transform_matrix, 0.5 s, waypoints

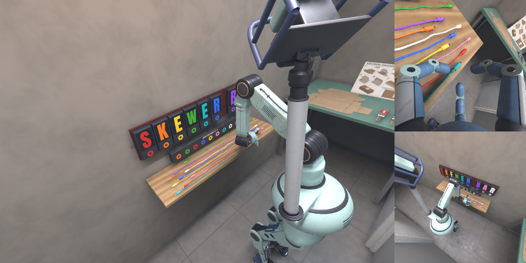R 385 -217 846, 26 -85 -47, -92 -37 16, 42, tips 0 -29 133, 25 14 133, -25 14 133. Base. Camera -244 711 1661, 68 -47 -56, -62 -78 -10
matrix: 0.305 -0.917 0.258 0.385 -0.389 -0.367 -0.845 -0.217 0.869 0.158 -0.468 0.846; gripper: 0.042; thumb: 0.000 -0.029 0.133; index: 0.025 0.014 0.133; middle: -0.025 0.014 0.133
base: 0.000 0.000 0.000

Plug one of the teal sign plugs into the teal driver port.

matrix: -0.016 -0.992 0.126 0.377 -0.475 -0.104 -0.874 -0.218 0.880 -0.074 -0.470 0.837; thumb: 0.000 -0.029 0.132
